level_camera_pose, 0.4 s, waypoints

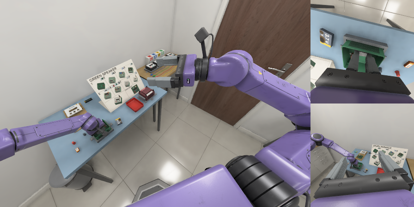R 3 185 313, -93 21 30, 27 -14 95, 94. L -368 649 337, -10 96 25, -65 13 -75, 23. Base. Head -19 48. Camera 696, 0 74 67, 100 0 0
R501546328407521530527486595094 L408662334490596525435513425023 B500500500 E500500

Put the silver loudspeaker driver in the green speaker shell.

L408665334487597523435509425000
